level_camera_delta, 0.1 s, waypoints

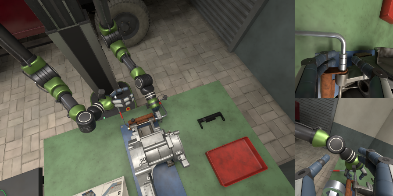R -127 629 337, 88 7 47, 46 -42 -78, 70, tips 0 -44 145, 12 43 147, -12 43 147. L 30 810 267, 27 87 -41, 29 -48 -83, 38, tips 0 28 145, 12 -27 146, -12 -27 146. Base. Camera 1682, -4 90 44, 100 5 0

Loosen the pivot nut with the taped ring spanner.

R500500500501501499501t500499500i500499500m500499500 L501501499500500500491t500495500i500504500m500504500 B500500500
